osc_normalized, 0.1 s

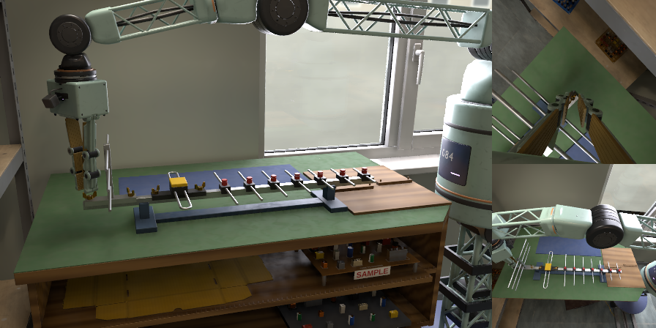R 1148 1 920, 0 0 -100, 61 -79 0, 22. Base. Camera 1039 1135 1293, -23 -93 -29, -97 24 0

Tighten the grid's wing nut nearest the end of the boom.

[0.001, -0.001, -0.003, 0.000, 0.001, 0.250, 0.75, 0.000, 0.000, 0.000]
